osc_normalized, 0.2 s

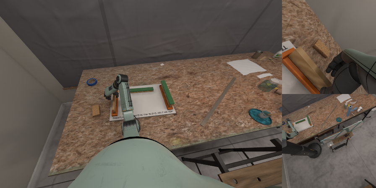R 680 163 908, 27 -2 -96, -7 100 -4, 44, tips 20 25 149, 27 88 150, 5 88 150, -17 88 146. Base. Head -8 50. Camera 106 -11 1604, 63 -9 -77, -14 -99 0

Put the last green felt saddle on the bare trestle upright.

[-0.024, -0.066, 0.177, 0.032, -0.015, -0.126, 0.20, 0.001, -0.007, 0.000, 0.000, 0.000, 0.000, 0.000, 0.000, 0.000, 0.000, 0.000, 0.000, 0.000, 0.000, 0.000, 0.000, 0.000]
